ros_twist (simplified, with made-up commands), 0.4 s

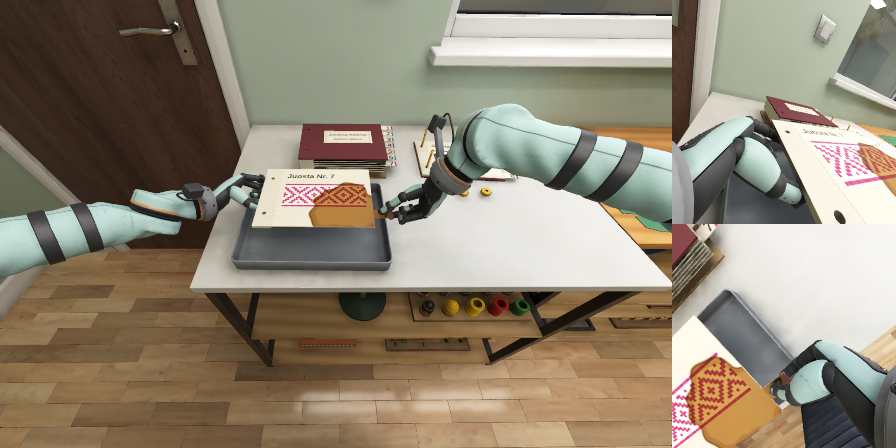R 569 -107 104, 2 90 -44, 2 -44 -90, 0, tips 13 34 104, 14 46 105, 5 38 54. L 646 118 76, 0 -91 -41, -100 1 -2, 48, tips 16 2 104, 13 -81 105, 5 -37 62. Base. Head -2 31. Camera 247 -2 455, 64 -3 -76, -3 -100 1

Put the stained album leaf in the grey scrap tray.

right_twist: {linear: {x: 0.001, y: -0.002, z: -0.057}, angular: {x: -0.12, y: -0.03, z: 0.01}}
right_gripper: {position: 0.000}
right_thumb: {thumb_x: 0.000, thumb_y: 0.000, thumb_z: 0.000}
right_index: {index_x: 0.000, index_y: 0.000, index_z: 0.000}
right_middle: {middle_x: 0.000, middle_y: 0.000, middle_z: 0.000}
left_twist: {linear: {x: 0.000, y: 0.012, z: -0.087}, angular: {x: 0.48, y: -0.06, z: 0.02}}
left_gripper: {position: 0.048}
left_thumb: {thumb_x: 0.000, thumb_y: 0.000, thumb_z: 0.000}
left_index: {index_x: 0.000, index_y: 0.000, index_z: 0.000}
left_middle: {middle_x: 0.000, middle_y: 0.000, middle_z: 0.000}
cmd_vel: {linear: {x: 0.000, y: 0.000}, angular: {z: 0.000}}
head: {pan: 0.00, tilt: 0.00}
